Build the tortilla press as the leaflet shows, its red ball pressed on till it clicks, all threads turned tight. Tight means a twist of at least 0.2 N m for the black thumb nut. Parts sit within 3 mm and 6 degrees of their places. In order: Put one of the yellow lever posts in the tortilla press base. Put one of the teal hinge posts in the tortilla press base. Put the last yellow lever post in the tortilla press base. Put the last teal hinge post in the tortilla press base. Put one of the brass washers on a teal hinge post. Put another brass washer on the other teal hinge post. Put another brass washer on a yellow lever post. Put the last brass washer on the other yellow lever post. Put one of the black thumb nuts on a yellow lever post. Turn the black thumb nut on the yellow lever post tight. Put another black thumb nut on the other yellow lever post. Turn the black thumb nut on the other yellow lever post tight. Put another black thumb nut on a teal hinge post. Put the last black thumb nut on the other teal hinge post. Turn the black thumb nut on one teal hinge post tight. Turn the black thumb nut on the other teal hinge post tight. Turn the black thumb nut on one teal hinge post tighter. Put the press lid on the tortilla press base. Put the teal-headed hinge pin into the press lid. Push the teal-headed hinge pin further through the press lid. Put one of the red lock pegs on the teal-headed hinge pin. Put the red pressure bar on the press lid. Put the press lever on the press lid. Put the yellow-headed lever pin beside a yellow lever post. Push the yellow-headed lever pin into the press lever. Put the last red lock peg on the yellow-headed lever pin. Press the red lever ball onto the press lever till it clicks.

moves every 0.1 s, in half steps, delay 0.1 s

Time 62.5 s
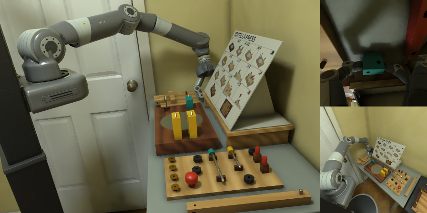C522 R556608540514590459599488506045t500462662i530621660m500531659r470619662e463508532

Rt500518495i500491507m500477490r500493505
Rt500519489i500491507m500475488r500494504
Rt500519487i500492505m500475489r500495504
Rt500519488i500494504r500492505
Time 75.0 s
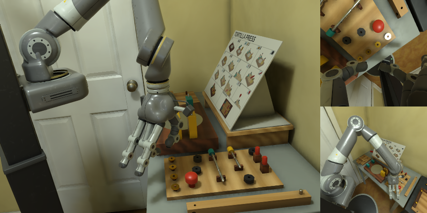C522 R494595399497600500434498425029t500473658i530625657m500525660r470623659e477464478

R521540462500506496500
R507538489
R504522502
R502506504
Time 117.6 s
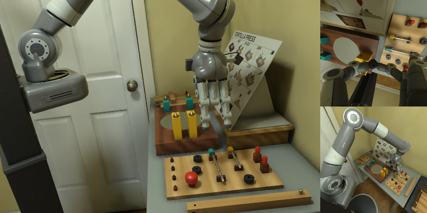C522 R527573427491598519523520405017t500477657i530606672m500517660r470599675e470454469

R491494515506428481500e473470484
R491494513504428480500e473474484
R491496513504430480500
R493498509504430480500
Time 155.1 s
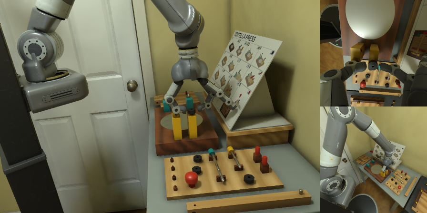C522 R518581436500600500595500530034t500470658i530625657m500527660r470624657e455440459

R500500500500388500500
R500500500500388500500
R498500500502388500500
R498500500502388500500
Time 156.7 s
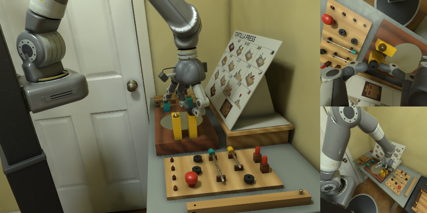C522 R518581436500600500457500590025t500474658i530625657m500523660r470624657e452439444

R500500502500536500500t500501499i500499501m500494497r500499501e504500520
R500502502500566500500t500509495i500496503m500483491r500494505
R500500500500592500500t500516490i500493506m500474483r500493506
R500500498500604500500t500518490i500492506m500474483r500492506
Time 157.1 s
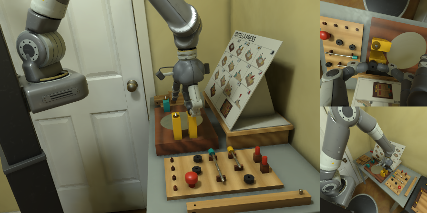C522 R518582436500600500495500600020t500475657i530622659m500518659r470621660e452439448

R500498498500604500500t500519490i500492506m500472483r500492506
R500498500498604500500i500492506r500492506
R500498500498606502500i500492505r500492505
R500498500500604500500i500492505r500492505
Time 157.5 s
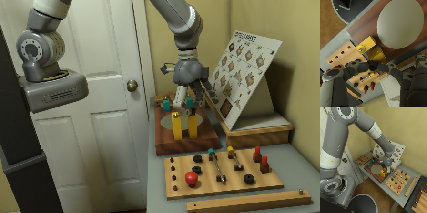C522 R518582436499600500576500565018t500477657i530612667m500519659r470611667e454440457

R500500500500604500500i500492505r500492505
R498500500498604500500i500492505r500492505
R498500500498604500500i500492505m500471482r500492505
R498500500500604500500i500492504r500492504
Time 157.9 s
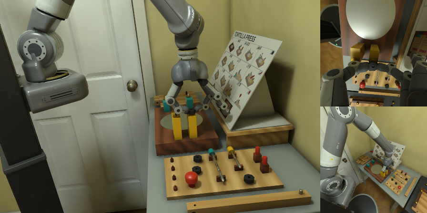C522 R518582435500600500600500490018t500477657i530602673m500519659r470601673e456441464

R498500500500604500500
R498500500498604502500
R498498500498602502500i500497501r500497501
R498498500500588500500
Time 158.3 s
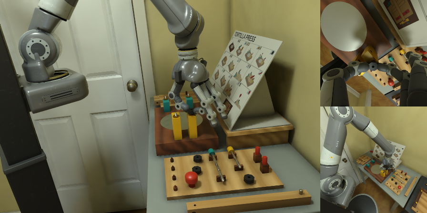C522 R518582435500600500562500422018t500477657i530596676m500519660r470596676e458443472

R498500500500570500500
R498500500500564500500e507514534
R498498502500564500500
R498498502500562500500
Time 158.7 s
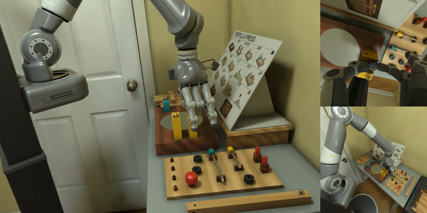C522 R518582435500600500514500401018t500477657i530595676m500519660r470594676e459446479

R500500500500562500500
R500500500500564500500
R500498502500564500500
R500500502500564502500
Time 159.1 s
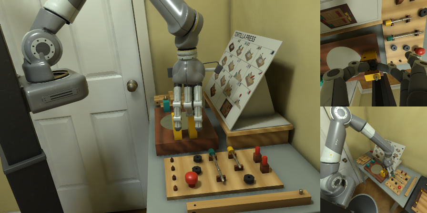C522 R518582435500600500466500406018t500477657i530595676m500519660r470594676e461449486

R500500502500564500500
R500500502500562500500
R500498502500558500500
R500498500500536500500
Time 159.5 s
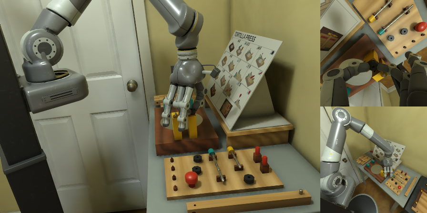C522 R518582435500600500426499432018t500477657i530595676m500519660r470594676e462454493

R500500500500512500500
hold
hold
R500500500500532500500
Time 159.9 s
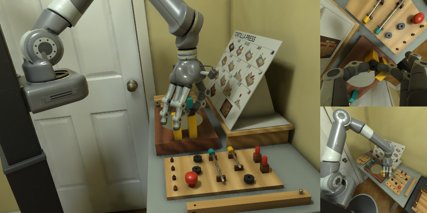C522 R518582435500600500423499436018t500478657i530595676m500519660r470594676e463454493

R500498502500558500500
R500498502500542500500
hold
hold
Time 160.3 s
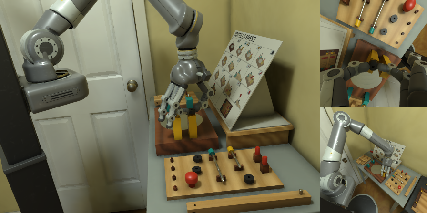C522 R518582435499600500408499460018t500478657i530595676m500519660r470594676e464457497

R500500502500532500500
R500500502500558500500
R500498502500542500500
hold
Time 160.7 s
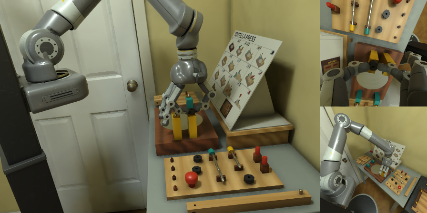C522 R518582435500600500401500486018t500478657i530595676m500519660r470594676e465461501

hold
R500500502500522500500
R500500502500540500500
R500498502500530500500
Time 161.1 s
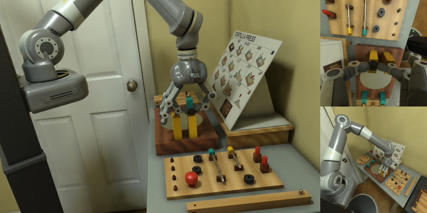C522 R518582435500600500400500497018t500478657i530595676m500519660r470594676e465462502

R500500502500512500500
hold
hold
R500498502t500509495m500484491
Rt500499500m500499500
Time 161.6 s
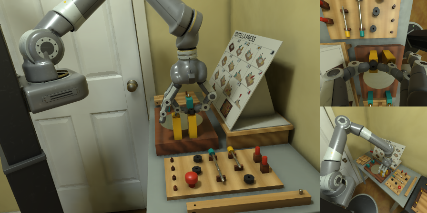C522 R518581435500600500400500505018t500477657i530595676m500519660r470594676e465464503

R500496502t500498500m500501500
R500496500500494500500t500497500m500502500
R500498500500452500500t500497500m500503500
R500498498500408500500t500494500i500509496m500506499r500509496
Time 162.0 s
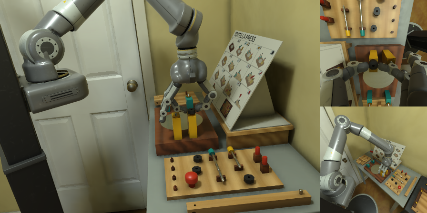C522 R518581436500600500401500490024t500475657i530595676m500522661r470594676e464461501

R500498498500390500500t500496500i500517491m500507499r500517491
R500498498500396500500i500517491m500504499r500517491
R500500500500436500500t500499501i500516489r500516490
Ri500514489r500515489
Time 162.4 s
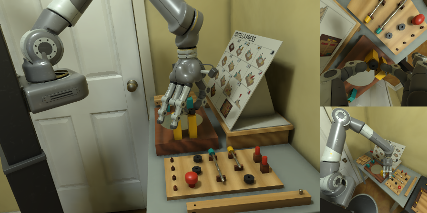C522 R518581435500600500430500428033t500471657i530613667m500527660r470612667e462453492

R500500502500498500500i500511491r500512491
Ri500508494
Rr500503497
Rr500502498
Rt500504500m500496500
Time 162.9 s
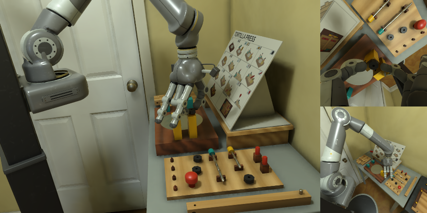C522 R518581436500600500431500427033t500470658i530625657m500527660r470622660e462453491

Rt500505500m500495500
R500502500
Rt500504500m500495500
R500502500m500495500
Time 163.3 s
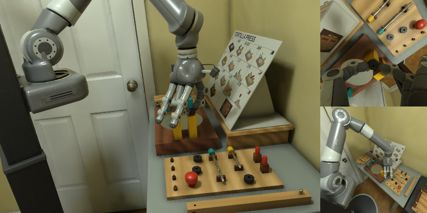C522 R518581436500600500431500428025t500475658i530624657m500523660r470622660e462453492

R500500500500504498500t500503500m500495500
R500500500500510498500t500499500m500499500
R500500500500518500500t500506496i500498502m500489494r500501499
R500502500500526500500t500513492i500495505m500478487r500497502
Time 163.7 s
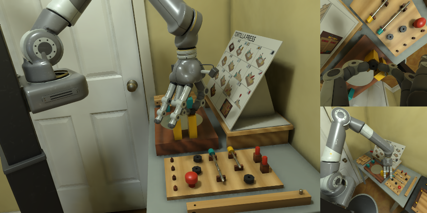C522 R518581435500600500426500433021t500476658i530624657m500520660r470622660e462453492

R500500500500518500500t500518489i500492507m500471481r500493505
Ri500492507r500492506
Rt500519490i500492506m500470482r500495504
Ri500492506r500498501
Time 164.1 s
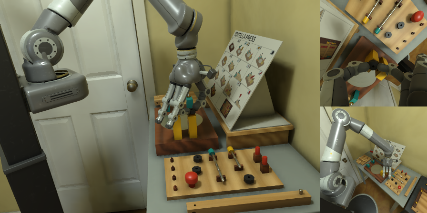C522 R518581435500600500421500439019t500477657i530616664m500519659r470610669e462454493

R500500500500506500500i500493505m500470481
R500500500500524500500i500493505r500499500
R500500502500538500500i500496502r500495503
R500500502500528500500r500493504
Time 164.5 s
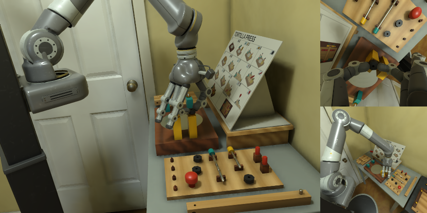C522 R518581435500600500413500451018t500478658i530608670m500519660r470608670e463456496

hold
hold
R500502500500524502500i500506496r500496502
R500502500500542502500
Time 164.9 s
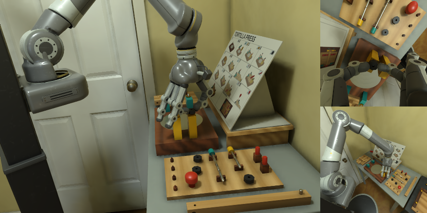C522 R518581435500600500410500456018t500478658i530601674m500519660r470602673e463456496

R500500502500532500500
Rr500497501
R500502500
Rr500497501
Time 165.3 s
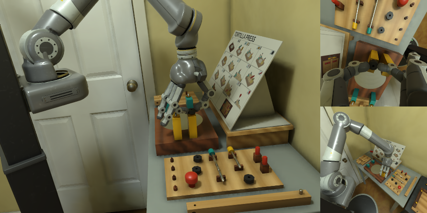C522 R518581435500600500404500472019t500478658i530603673m500520660r470598675e463459499

R500502500500506500500
R500502500500520500500
R500502500500530500500
R500502502500524500500
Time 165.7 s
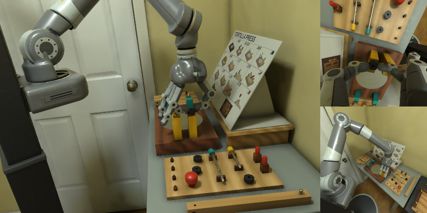C522 R518581435500600500402500482019t500478658i530603673m500520660r470596676e464460500

hold
hold
R500500500t500514492i500504498m500476486r500499500
Rt500505498i500501499m500491496
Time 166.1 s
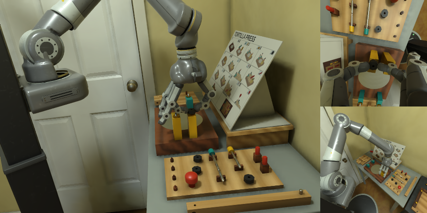C522 R518581435500600500401500486019t500477658i530603673m500520660r470596676e464460501

R500498500t500499500i500499500m500501500r500501500
R500494500t500498500i500499501m500502500r500501500
R500482498500498500500t500496500i500496502m500503500
R500466494500488500500t500496500i500497502m500503500
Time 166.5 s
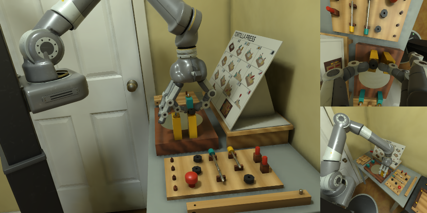C522 R518579435501600500401501485023t500475658i530603673m500522660r470596676e463459500

R499462482500464500500t500491500i500511493m500509500r500514492
R500468472500440500500t500493500i500515490r500518489
R501480466500428500500i500512492r500519488
R501490466500426500500i500512490r500516488
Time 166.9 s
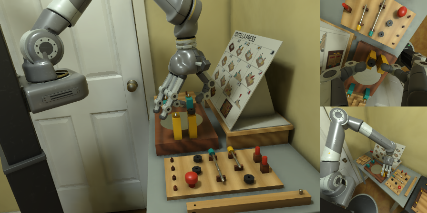C522 R518572430501600500415501448038t500468658i530614666m500530660r470612667e460451492

R499496468500426500500i500509493r500510492
R499500468500426500500i500505496r500508494
R501506466498426500500i500508493r500504497
R501510466498428500500i500505496r500503498
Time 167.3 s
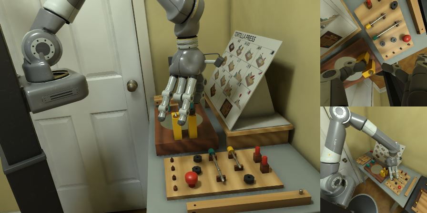C522 R517572424500600500451500413040t500467658i530620661m500531660r470623658e460447482

R501516468500428500500i500504496
R499522466500428500500i500502498
R499528466500428500500
R500536470500430500500
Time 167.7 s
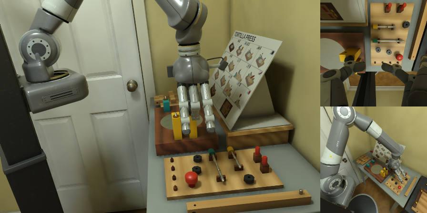C522 R518577415500600500512500401040t500467658i530624657m500531660r470625657e462446468

R500552474500442500500
R501562482500458500500
R499562490500478500500
R500558498500494498500
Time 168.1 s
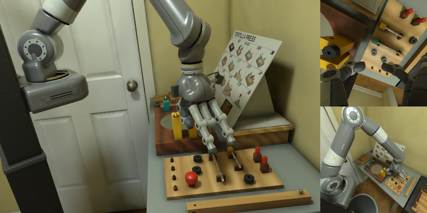C522 R518588411499600500544500410040t500467658i530625657m500531660r470625657e466450462

R498556500
R498554500
R500548500
R500540500
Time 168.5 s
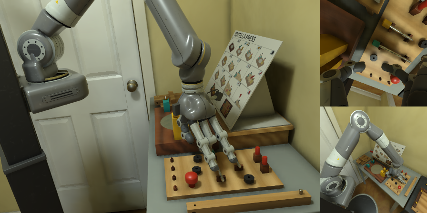C522 R518602411500600500544500410040t500467658i530625657m500531660r470625657e474458458

R500522500
hold
hold
hold
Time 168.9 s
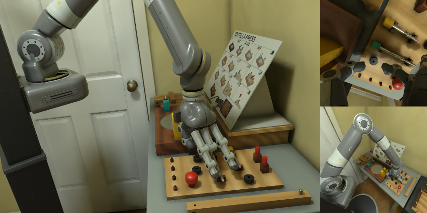C522 R518605411500600500544500410040t500467658i530625657m500531660r470625657e475459457

hold
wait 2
R500512500t500506500m500495500
R500526500
R500530500m500495500
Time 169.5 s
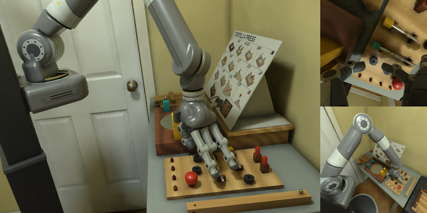C522 R518607411500600500544500410036t500469658i530625657m500529660r470625657e476461456

R500526500t500503500m500495500
R498516500t500502500m500495500
Rt500502500m500495500
Rt500503500m500495500
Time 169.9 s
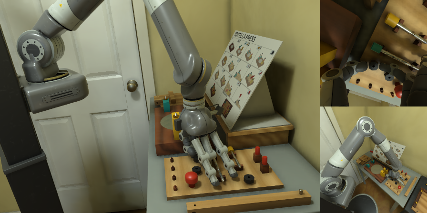C522 R518611411500600500544500410026t500473658i530625657m500523660r470625657e478463455

Rt500504500m500495500
R500500500t500501500m500499500
Rt500501499i500499501m500496498r500499501
Rt500503497i500494505m500493496r500495504
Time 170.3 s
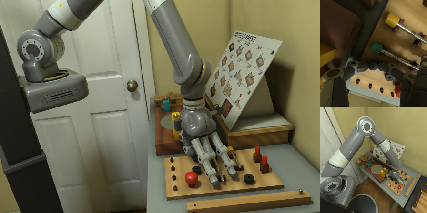C522 R518611411500600500544500410022t500475659i530625657m500520661r470625657e478463455

Rt500505497i500493506m500490495r500492507
Ri500493506
Rt500506498i500492506m500490496r500492506
Ri500492506r500492506
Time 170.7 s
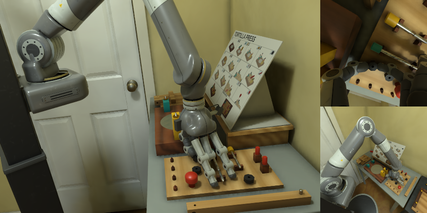C522 R518611411500600500544500410020t500475657i530619662m500519660r470619662e478463455

Ri500492506r500492506
R500498500i500492505r500492505
R498482502i500492505r500493505
R498464504502496502500i500492505r500495503
